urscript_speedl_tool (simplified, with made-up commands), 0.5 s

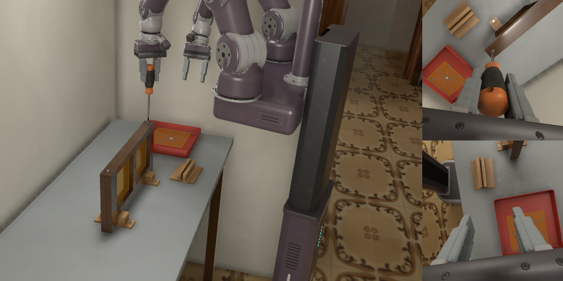R -17 616 1775, -9 91 -41, -98 0 21, 57. L -160 556 1576, 0 100 -1, -89 0 -45, 33. Base. Camera 928, 3 44 90, 100 -8 0

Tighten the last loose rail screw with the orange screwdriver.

right: speedl(in_tool([0.000, 0.000, 0.000, 0.00, 0.00, 0.00]), a=5)
right: rq_move(101)
left: speedl(in_tool([0.000, 0.003, 0.000, 0.00, -0.01, 2.07]), a=5)
left: rq_move(255)
set_base([0.000, 0.000, 0.000])
